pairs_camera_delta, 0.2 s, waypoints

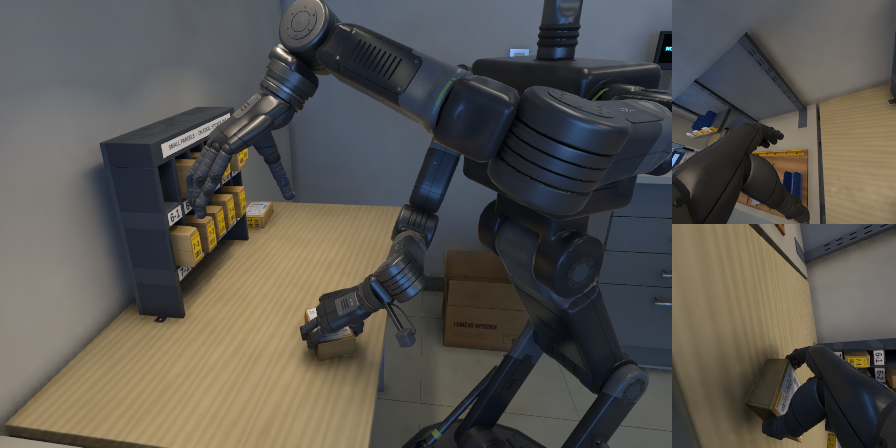R -5 227 940, -12 56 82, -97 13 -23, 79, tips 16 1 124, 24 94 125, 6 95 125, -10 42 56, -22 42 51. L -121 -35 619, 3 92 40, 94 -16 30, 96, tips 15 12 123, 21 -106 124, 4 -106 125, -13 -107 122, -28 -104 102. Base. Camera 1412, -3 -92 -40

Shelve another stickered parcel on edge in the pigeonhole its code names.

R: position x=-1 y=-3 z=+3 rotation rx=+0.1 ry=+0.0 rz=+0.0 grip=+13 thumb thumb_x=-1 thumb_y=-9 thumb_z=+0 index index_x=+0 index_y=+8 index_z=+0 middle middle_x=+0 middle_y=+8 middle_z=+0 ring ring_x=+0 ring_y=-2 ring_z=+2 little little_x=+0 little_y=-1 little_z=+1 | L: position x=+0 y=+0 z=+0 thumb thumb_x=+0 thumb_y=+0 thumb_z=+0 | base forward=+0 left=+0 turn_left=+0.0
